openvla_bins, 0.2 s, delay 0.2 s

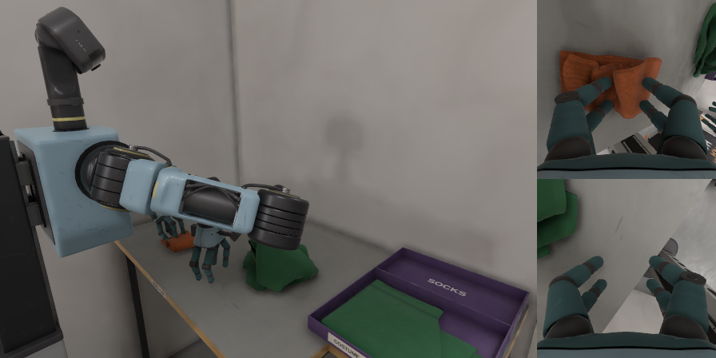R -152 243 836, 2 96 28, -36 27 -89, 59, tips 19 -38 131, 19 37 131, -19 37 131, -19 -37 131. L -365 222 1212, 53 84 -10, 66 -48 -58, 39, tips 18 28 131, 19 -27 131, -19 -27 131, -19 27 131. Base. Camera 574, -3 -96 -27

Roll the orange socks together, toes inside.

128 128 128 128 128 128 135 128 128 128 128 128 128 128 128 128 128 128 128 128 127 128 139 130 142 106 128 129 128 128 128 128 128 127 128 128 129 128 128 128 128
